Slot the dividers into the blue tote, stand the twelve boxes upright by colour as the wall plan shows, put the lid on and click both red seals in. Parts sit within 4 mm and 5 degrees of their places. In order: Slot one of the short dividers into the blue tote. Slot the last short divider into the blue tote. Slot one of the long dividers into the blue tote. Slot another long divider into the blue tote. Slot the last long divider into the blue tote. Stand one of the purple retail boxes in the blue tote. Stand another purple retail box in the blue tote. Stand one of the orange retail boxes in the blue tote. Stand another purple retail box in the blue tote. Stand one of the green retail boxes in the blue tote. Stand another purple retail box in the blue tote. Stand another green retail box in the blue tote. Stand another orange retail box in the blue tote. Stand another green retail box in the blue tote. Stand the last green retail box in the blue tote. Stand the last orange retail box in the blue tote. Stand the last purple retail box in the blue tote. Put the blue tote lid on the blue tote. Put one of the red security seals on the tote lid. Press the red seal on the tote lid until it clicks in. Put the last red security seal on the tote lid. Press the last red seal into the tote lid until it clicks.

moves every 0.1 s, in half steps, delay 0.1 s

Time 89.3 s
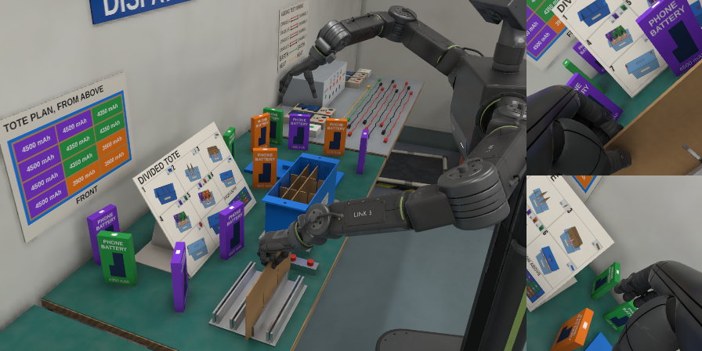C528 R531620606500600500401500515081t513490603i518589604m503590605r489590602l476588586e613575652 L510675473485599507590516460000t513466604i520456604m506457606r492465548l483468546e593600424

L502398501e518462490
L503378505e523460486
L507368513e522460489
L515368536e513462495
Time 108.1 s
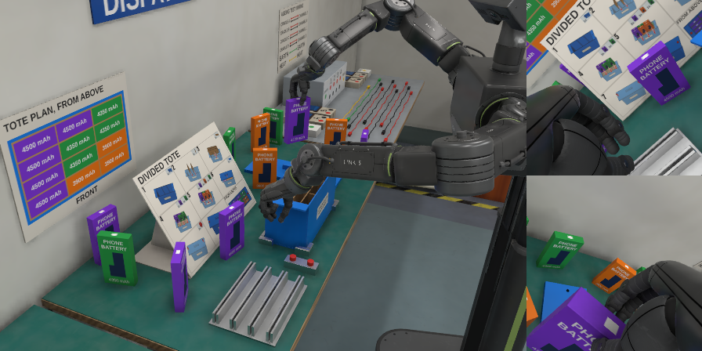C528 R531630616500600501444499583017t513522604i520551605m505552605r492536548l483533545e604562638 L512655488500600500589500455008t513471604i520451605m506450605r491466556l482468549e587590429

R485494358498466500500e451488432
R487498357498466500500e454482418
R486500355498466500500e455478408
R486498355498468500500e457482405 L502498501
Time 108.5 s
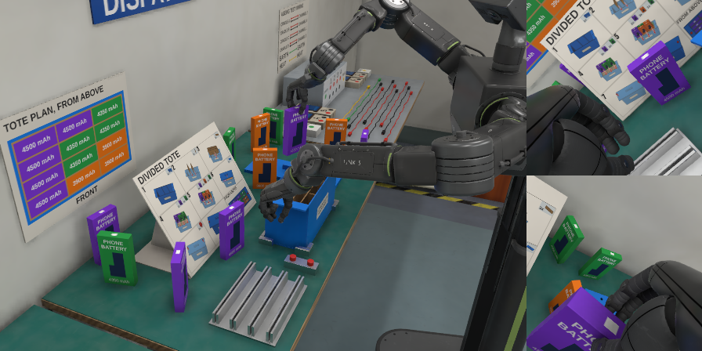C528 R528629592500600501429499571017t513522604i520551605m505552605r492536548l483533545e597558625 L512655488500600500589500455008t513471604i520451605m506450605r491466556l482468549e587590429

R486498355498468500500e458494409
R487498357498468500500e459506413
R485498360498468500500e461514415
R486498364498468500500e465518414
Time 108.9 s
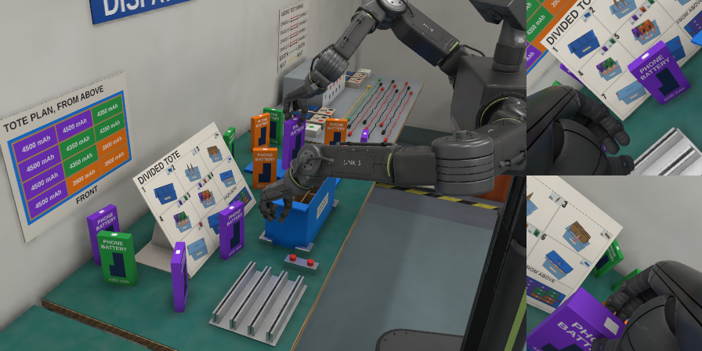C528 R526629569500600501418500557017t513522604i520551605m505552605r492536548l483533545e591557611 L512655488500600500589500455008t513471604i520451605m506450605r491466556l482468549e587590429

R487502369498470500500
R490512396498472500500
R495524427498478500500e475534463
R498522464499484502500
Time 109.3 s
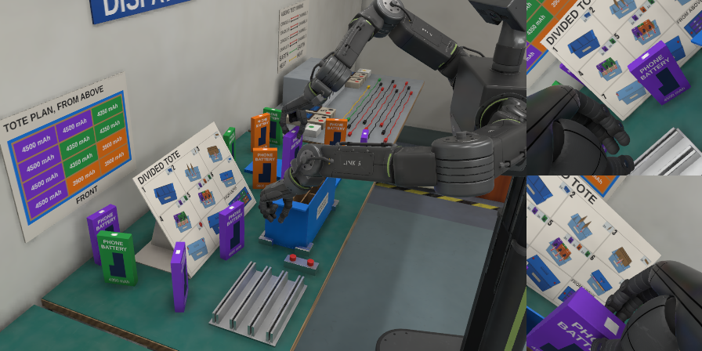C528 R523631550500600501410500543017t513522604i520551605m505552605r492536548l483533545e586561599 L512655487500600500589500455008t513471604i520451605m506450605r491466556l482468549e587590429

hold
R502504500
hold
hold
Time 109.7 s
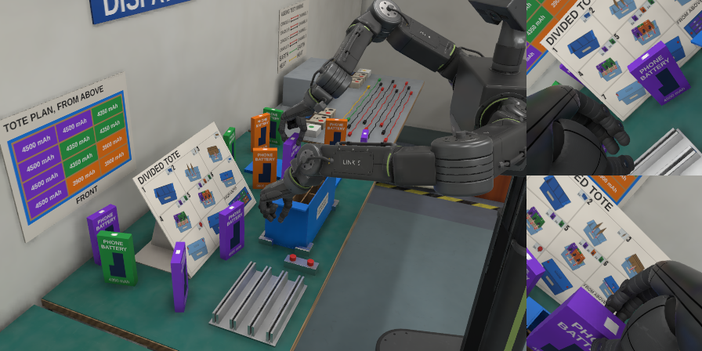C528 R523633548500600500408500540017t513522604i520551605m505551605r492536548l483533545e585563599 L512655488500600500589500455008t513471604i520451605m506450605r491466556l482468549e587590429

hold
hold
R503500503
R503500505
hold
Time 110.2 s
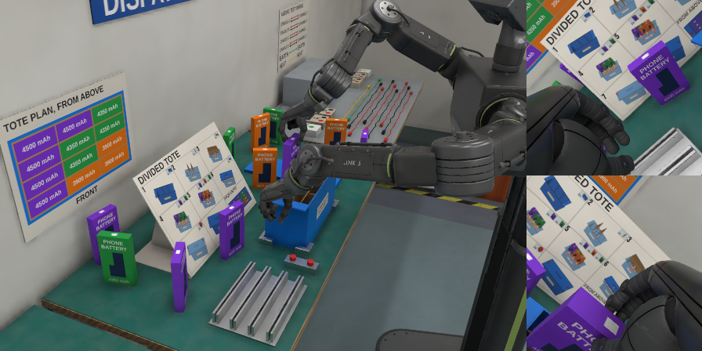C528 R523633548499600500408499540017t513522604i520551605m505551605r492536548l483533545e585563599 L512655488500600500589500455008t513471604i520451605m506450605r491466556l482468549e587590429

hold
hold
R497508503499500496500
R493520504499498494500
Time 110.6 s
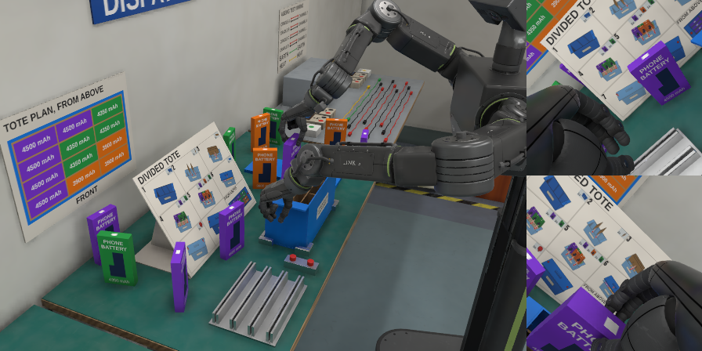C528 R523633548500600500408500540017t513522604i520551605m505551605r492536548l483533545e585563599 L512655488500600500589500455008t513471604i520451605m506450605r491466556l482468549e587590429

R493532504
R497536503
R500540502
R502536501
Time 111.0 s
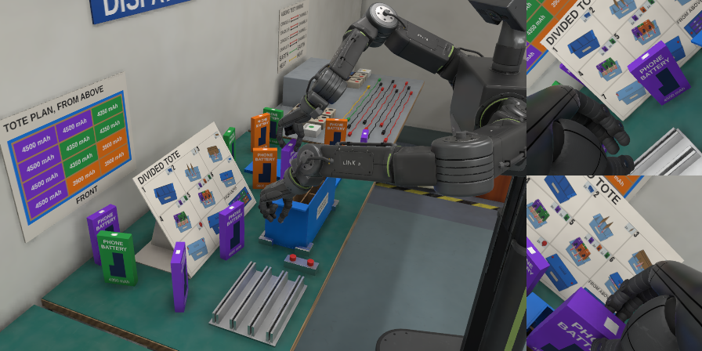C528 R522639548502600499408502539017t513522604i520551605m505551605r492536548l483533545e583567599 L512655488500600500589500455008t513471604i520451605m506450605r491466556l482468549e587590429

R504526501
hold
hold
R503500503
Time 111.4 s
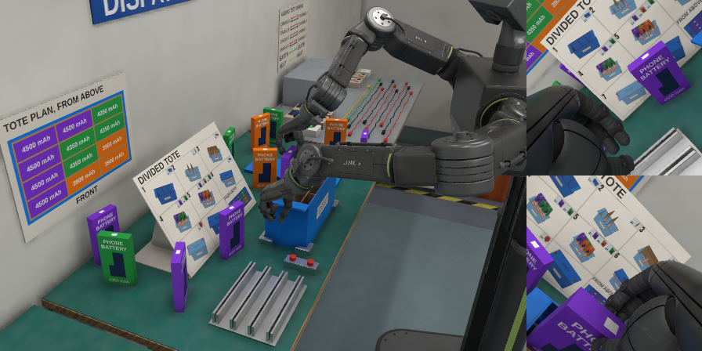C528 R522643548502600499408502539017t513522604i520551605m505551605r492536548l483533545e582569599 L512655488500600500589500455008t513471604i520451605m506450605r491466556l482468549e587590429

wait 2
R503522503
R503548503
R503580503e477562499
R503600503e474582504
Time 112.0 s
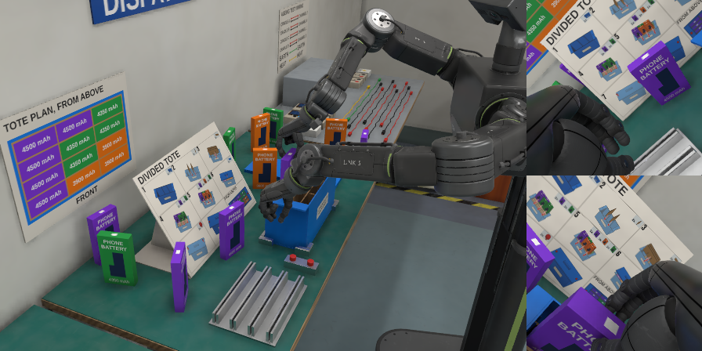C528 R522647549502600500408502539017t513522604i520551605m505551605r492536548l483533545e580573599 L512655488500600500589500455008t513471604i520451605m506450605r491466556l482468549e587590429

R503610503e475596506
R503608503498502500500e480592501
R505592503e486582501
R505572503e490572502
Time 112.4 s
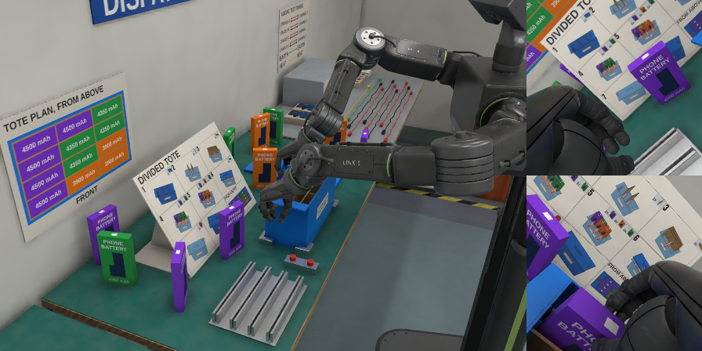C528 R522665549503600499408503539017t513522604i520551605m505551605r492536548l483533545e577587599 L512655488500600500589500455008t513471604i520451605m506450605r491466556l482468549e587590429

R505542503e495550505
R503520503
hold
hold
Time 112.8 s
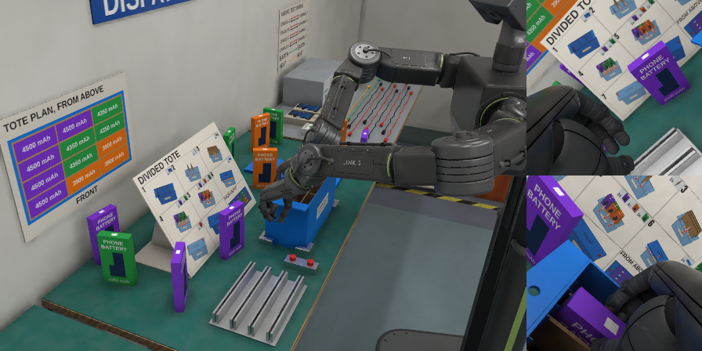C528 R522673549503600499408503540017t513522604i520551605m505551605r492536548l483533545e576594600 L512655488500600500589500455008t513471604i520451605m506450605r491466556l482468549e587590429

hold
R502500501t501515496i499492497m500493497l500499501 Lt500504500i500496500m499496500
Rt500505499i500497499m500498499l500500501 L501498504t500510500i500490500m499491500
Rt500499500i500501500m500501500l500501500 L492502516t500515500i500485500m500486500
R502496501t500499500i500502500m500501500l500501499 L479504534500502500500t500516500i500484500m500485500
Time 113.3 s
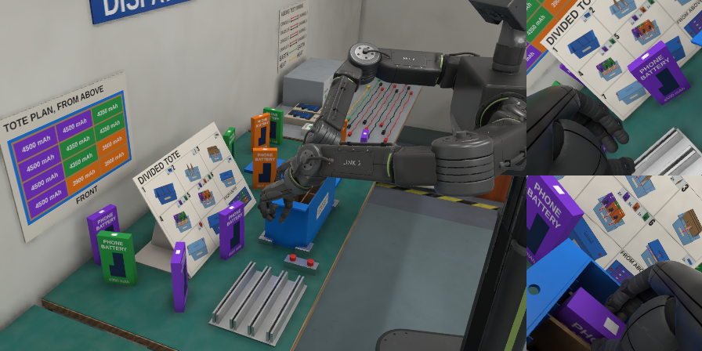C528 R522673549502600499408503540018t513521605i520552605m505552605r492536548l483532545e576594600 L512655488500600500589500455020t513477604i520444605m505444605r491466556l482468549e586590430

R502494501t500499500i500502500m500502500 L464510556498506500500
R502490501t500498500i500502500m500502500 L450514574498508500500
R502482501t500495500i500507500m500507500r500499501l500500501 L439516589500510502500e426506587
R502472501t500493500i500509500m500509500r500498503 L430516597500510502500e425510600
